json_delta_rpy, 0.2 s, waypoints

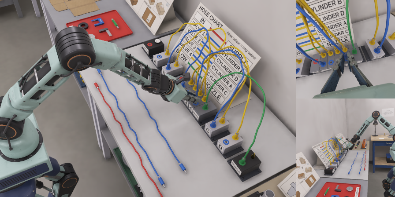R 709 -51 95, 71 1 -71, 1 -100 0, 12. Base. Camera 149 -757 1121, 29 58 -76, 90 -44 0

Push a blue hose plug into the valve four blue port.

{"arm": {"position": {"x": 0.0, "y": 0.0, "z": -5.0}, "grip": 0.00}}
